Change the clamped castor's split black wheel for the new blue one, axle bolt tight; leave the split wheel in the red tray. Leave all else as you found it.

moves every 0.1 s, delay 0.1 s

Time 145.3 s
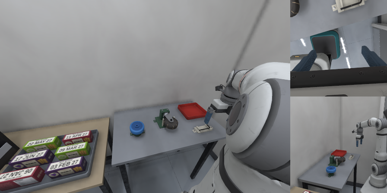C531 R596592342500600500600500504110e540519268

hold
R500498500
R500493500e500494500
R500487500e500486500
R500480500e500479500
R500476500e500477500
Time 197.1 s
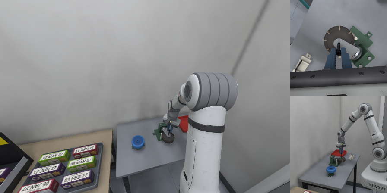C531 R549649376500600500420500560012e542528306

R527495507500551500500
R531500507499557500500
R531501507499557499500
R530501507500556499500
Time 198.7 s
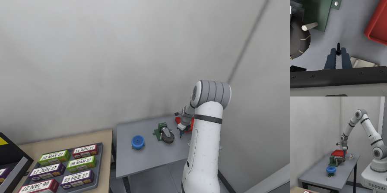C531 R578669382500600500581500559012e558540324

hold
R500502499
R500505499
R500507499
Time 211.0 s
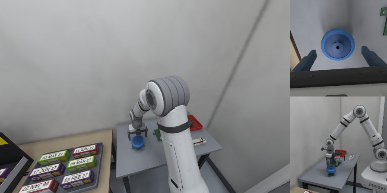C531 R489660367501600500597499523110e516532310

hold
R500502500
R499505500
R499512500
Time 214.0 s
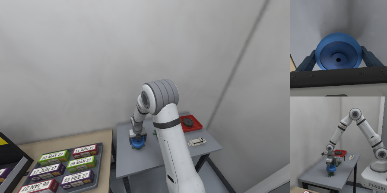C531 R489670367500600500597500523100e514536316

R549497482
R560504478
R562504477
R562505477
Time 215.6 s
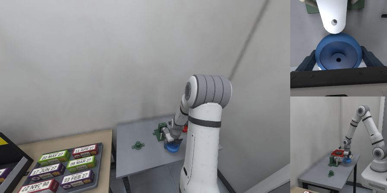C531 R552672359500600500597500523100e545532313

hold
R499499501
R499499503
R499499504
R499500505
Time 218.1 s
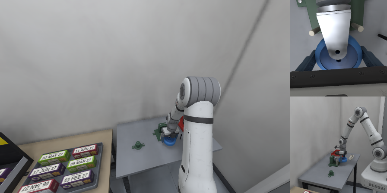C531 R549672371500600500597500523100e544535319

R499499506
R499499505
R498499505
R498499506
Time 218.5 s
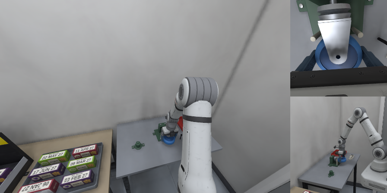C531 R549672374500600500597500523100e543536321

R498499506
R499499504
R500499502
hold
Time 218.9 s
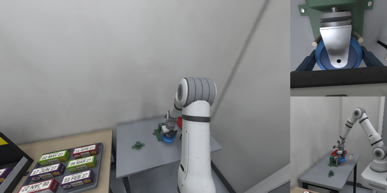C531 R548672376500600500597500523100e543537322

hold
R500500499500500500510
hold
hold
hold
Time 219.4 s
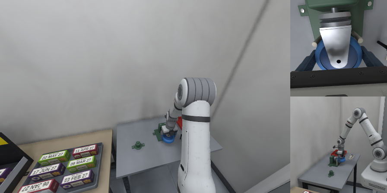C531 R548672376500600500597500523104e543537322

hold
hold
R500494500
R500487500
R500476500
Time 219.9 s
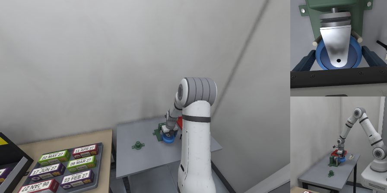C531 R548670376500600500597500523110e543536321

R503469500500500500460
R517472503500500500460
R533481507500500500460
R549491511500501500460
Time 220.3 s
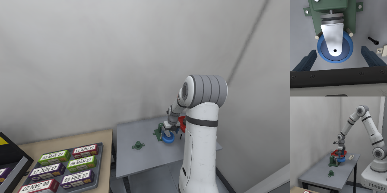C531 R553659377500600500597500523104e544532315

R556498512500500499460
R553503510500500499460
R543506508500500499460
R525508505500500500460
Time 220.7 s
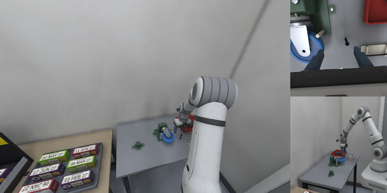C531 R574659381500600500597500523068e553534316

R509509502500500500463
R500506501
R499502500500500499500
R500500500
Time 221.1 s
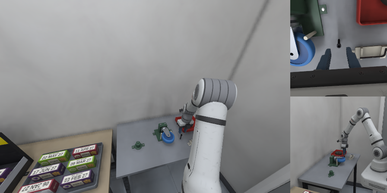C531 R578662382500600500597500523032e556537319

hold
hold
R500502500
R500506500
R500511500
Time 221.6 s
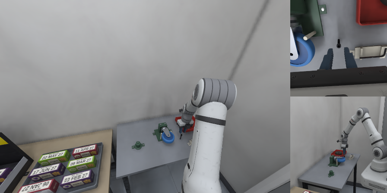C531 R578662382500600500597500523027e556537320

R501515500
R501517500
R501518500
R500514500
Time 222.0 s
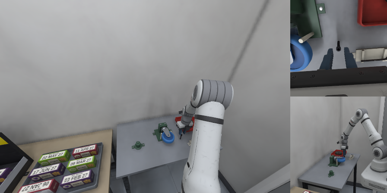C531 R578668382500600500597500523027e557540323

R500508500
R500503500
hold
hold
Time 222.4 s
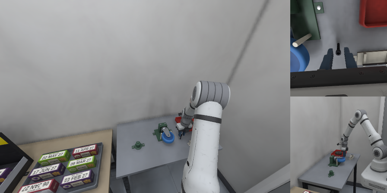C531 R578672382500600500597500523027e558542325

R500500499500500500474
hold
hold
hold
hold
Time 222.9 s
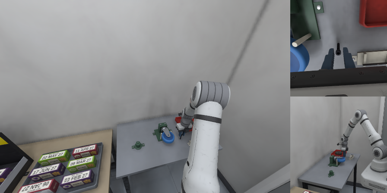C531 R578672382500600500597500523017e558542325

hold
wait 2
R500495500
R500489500500498500500
R500478500500485500500
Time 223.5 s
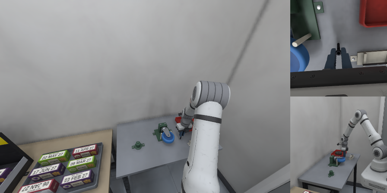C531 R578672382500600500597500523012e558541325

R500470500500470500500
R500462500500456500500
R499460499500449500500
R497462499500445500500
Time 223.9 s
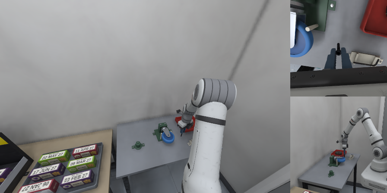C531 R578660382500600500582500557012e556536318

R493466499499444500500
R485474497499444500500
R477482495500445500500
R469490493500445500500
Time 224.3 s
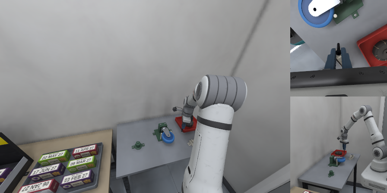C531 R575646381500600500518500598012e552531311

R464495492500444500500
R460499492500444500500
R460500492500445501500
R463501492500450501500
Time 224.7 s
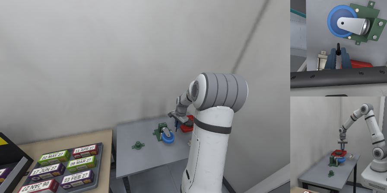C531 R561644379501600500443500582012e546528306

R469502493500458501500
R481504496500474500500
R493505499
R500505500500498501500
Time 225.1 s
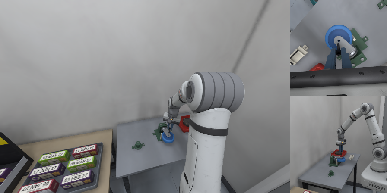C531 R548644376501600500407500537012e542527304

hold
hold
hold
hold
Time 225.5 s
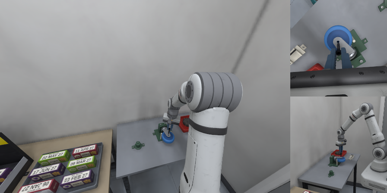C531 R548646376500600500406500535012e542527305

R500502499
R500504499
R500505499
R501505500
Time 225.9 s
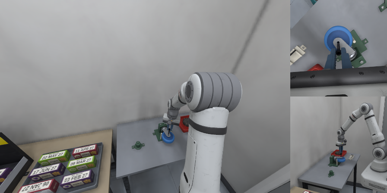C531 R548647376500600500406500535012e542527305

R501506500
R500506500
R500506500
R500506500
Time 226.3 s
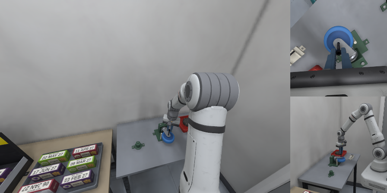C531 R548649376500600500406500535012e542528306

R500506499
R500506499
R500505500
R500506500
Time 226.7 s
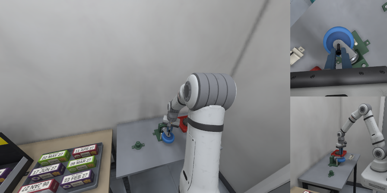C531 R548652376500600500406500535012e542529308

R500506500
R500506500
R500505500
R500506500
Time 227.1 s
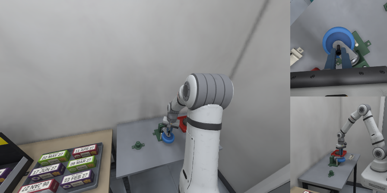C531 R548654376500600500406500535012e542529310

R500506500
R500506500
R500505500
R500505499
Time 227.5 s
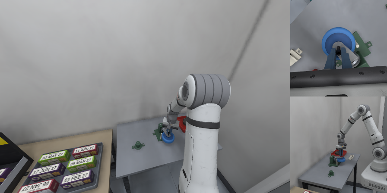C531 R548657376500600500406500535012e542530311

R500506500
R500506500
R500506500
R500505500
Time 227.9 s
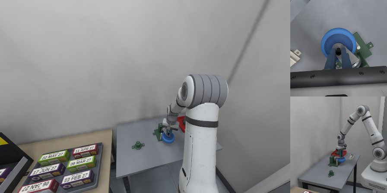C531 R548659376500600500406500535012e542531313

R500505500
R500504500
hold
hold
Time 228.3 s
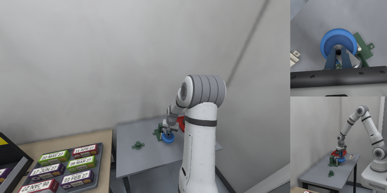C531 R548661376500600500406500535012e542532314

R500500500500520499500
R500500500500541500500
R500500500500551500500
R500500500500552500500
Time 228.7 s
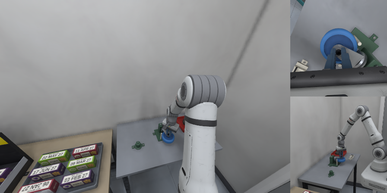C531 R548661376500600500425500566012e542532314

R500500499500551500500
R500500499500552500500
R500500499500556500500
R500500500500560500500
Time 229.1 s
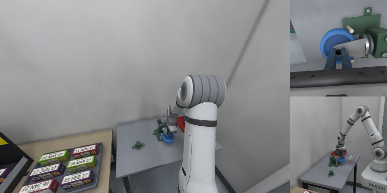C531 R548661376500600500489500599012e542532314

R500500500499562500500
R500500500500563500500
R500500500500563500500
R500500500500563501500
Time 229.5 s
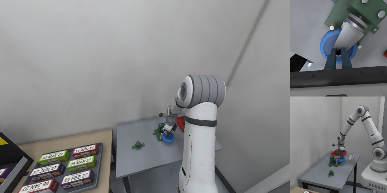C531 R548661376500600500570500572012e542532314

R500500500500563501500
R500500500500563500500
R500500500500563500500
R500500500500563500500
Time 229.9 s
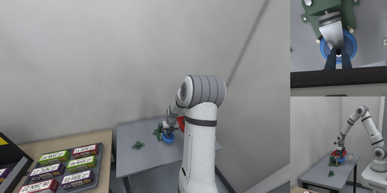C531 R548661376500600500600500491012e542532314

R500500500500563500500
R500501500500563500500
R500501500500563500500
R500501500500563501500
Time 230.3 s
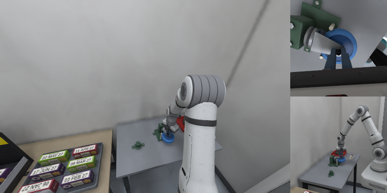C531 R548662376500600500555500417012e542532315

R500501500500563501500
R500501500500563500500
R500501500500563500500
R500501500500559500500
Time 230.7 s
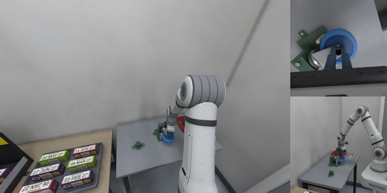C531 R548662376500600500470500405012e542532315

R500500499500538500500
R500500499500515500500
R500500499500503500500
hold
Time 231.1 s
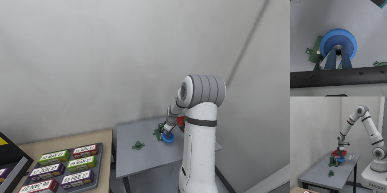C531 R548662376500600500431500428012e542532314

hold
R500501499500500500510
R500501499500500500507
hold
hold
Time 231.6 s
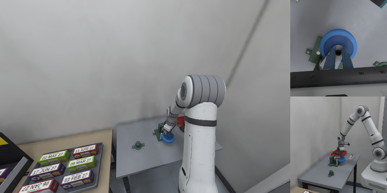C531 R548662375500600500431500428019e542532315

R500499500500496500500
R500499500500476500500
R500499501500455500500
R500500500500443500500
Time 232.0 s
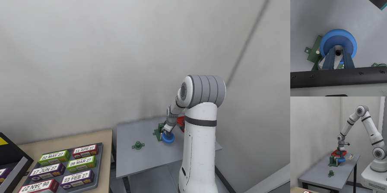C531 R548662375500600500440500420019e542532314

R500500500500440500500
R500500500500440500500
R500499500500440500500
R500499500500440500500
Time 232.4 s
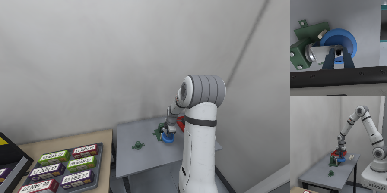C531 R548662376500600500519500402019e542532315

R500499500500440500500
R500500500500440500500
R500500500500440500500
R500500500500440500500
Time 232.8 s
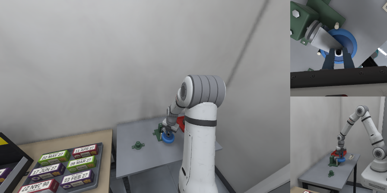C531 R548662376500600500586500449019e542532315

R500499500500440500500
R500500500501440500500
R500500500501440500500
R500500499500440500500
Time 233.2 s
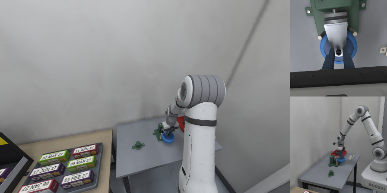C531 R548662376500600500595500531019e542532315

R500499500500440500500
R500499500500440500500
R501499500500440500500
R500500500500440500500
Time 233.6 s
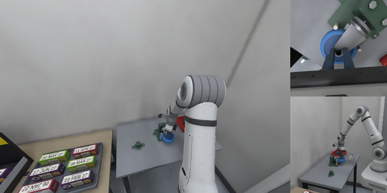C531 R548661376500600500539500592019e543532314

R500500500501440500500
R500500500501440500500
R500499499501441500500
R500500500500441500500
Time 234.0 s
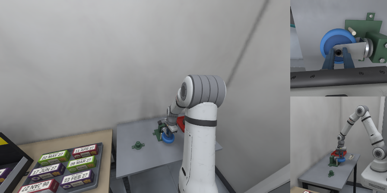C531 R548661376500600500456500590019e543532314

R500500500500444500481
R500500500500463500500
hold
hold
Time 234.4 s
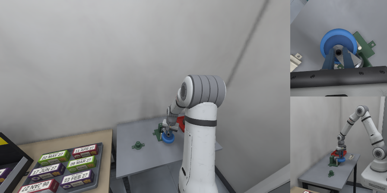C531 R548661376500600500408500539019e542532314

R500500500500500500500
hold
R500500500500504500500
R500500500500524500500
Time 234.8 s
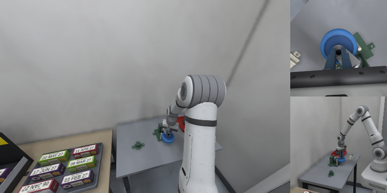C531 R548661376500600500407500536012e542532314

R500500500500545500500
R500500500500557500500
R500500500500560500500
R500500500500560500500
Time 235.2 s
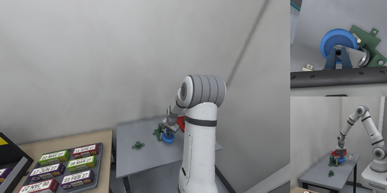C531 R548661376500600500438500578012e543532314

R500500500500560500500
R500500500500560500500
R500500500499560500500
R500500499499560500500
